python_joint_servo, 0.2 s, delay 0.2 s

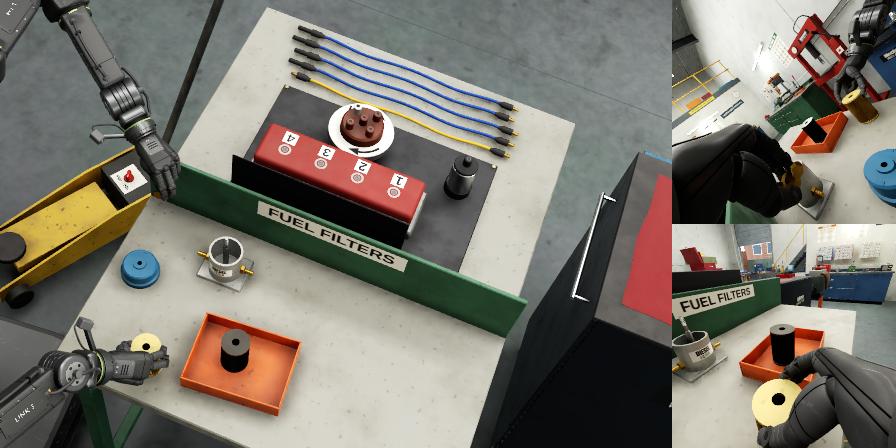R joints 65 48 -94 113 26 -31 106, 495 -37 80, -3 67 -74, 100 5 0, 50, tips 12 9 105, 20 71 106, 5 72 105, -8 34 53, -18 33 48. L joints 79 96 -106 131 62 -4 10, 422 263 150, 37 -29 -88, -70 53 -47, 11, tips 12 -25 104, 19 -49 105, 5 -49 105, -9 -36 47, -18 -35 43. Torso joints 801. Base. Camera 849 -733 1800, -4 53 -85, 96 26 12
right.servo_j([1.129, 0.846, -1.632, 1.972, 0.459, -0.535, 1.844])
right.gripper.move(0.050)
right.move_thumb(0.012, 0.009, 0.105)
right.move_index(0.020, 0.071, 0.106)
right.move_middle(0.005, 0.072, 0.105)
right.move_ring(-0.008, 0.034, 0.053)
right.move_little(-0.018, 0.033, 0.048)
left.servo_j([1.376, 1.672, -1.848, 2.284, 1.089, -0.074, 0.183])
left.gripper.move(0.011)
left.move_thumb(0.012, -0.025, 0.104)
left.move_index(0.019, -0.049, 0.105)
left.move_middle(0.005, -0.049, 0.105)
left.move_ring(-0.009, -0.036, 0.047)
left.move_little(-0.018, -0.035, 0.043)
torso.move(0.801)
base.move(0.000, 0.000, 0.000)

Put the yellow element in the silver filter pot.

right.servo_j([1.214, 0.863, -1.642, 2.023, 0.554, -0.571, 1.815])
right.gripper.move(0.035)
right.move_thumb(0.014, 0.022, 0.103)
right.move_index(0.019, 0.063, 0.105)
right.move_middle(0.005, 0.062, 0.104)
right.move_ring(-0.008, 0.034, 0.050)
right.move_little(-0.018, 0.033, 0.045)
left.servo_j([1.378, 1.672, -1.851, 2.284, 1.085, -0.073, 0.185])
left.gripper.move(0.000)
left.move_thumb(0.013, -0.033, 0.102)
left.move_index(0.019, -0.046, 0.104)
left.move_middle(0.006, -0.045, 0.104)
